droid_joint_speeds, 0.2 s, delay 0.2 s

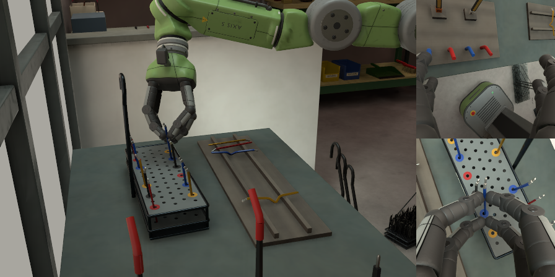R joints 47 32 50 22 76 -124 53, 573 -524 93, 41 35 -84, 63 -77 -1, 0, tips 18 -8 147, 18 7 147, -18 6 147, -18 -7 146. L joints -2 36 6 90 151 158 -168, 601 37 140, 11 -58 -81, -59 -69 41, 126, tips 18 74 147, 18 -74 147, -18 -74 147, -18 74 147. Torso joints 657. Base. Camera 1067 92 394, -65 -67 -37, -71 70 -3

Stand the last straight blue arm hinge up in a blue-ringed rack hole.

[0.04, -0.72, 0.53, 0.45, -0.16, 0.40, 0.34, 1.00, 0.000, 0.000, 0.000, 0.000, 0.000, 0.000, 0.000, 0.000, 0.000, 0.000, 0.000, 0.000, 0.00, 0.00, 0.00, 0.00, 0.00, 0.00, 0.00, 0.00, 0.000, 0.000, 0.000, 0.000, 0.000, 0.000, 0.000, 0.000, 0.000, 0.000, 0.000, 0.000, 0.000, 0.000, 0.000, 0.00]
